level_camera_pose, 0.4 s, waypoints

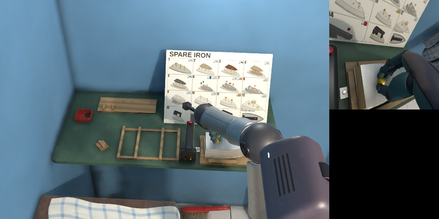R 197 1096 1040, -1 100 -1, 67 1 74, 9, tips 15 34 124, 24 57 125, 7 59 125, -10 43 56, -22 42 51. Base. Camera 2014, 0 67 74, 100 0 0
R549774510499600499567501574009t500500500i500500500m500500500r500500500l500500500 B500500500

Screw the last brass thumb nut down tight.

R549774510500600500597500477000t503512496i499496499m499492496
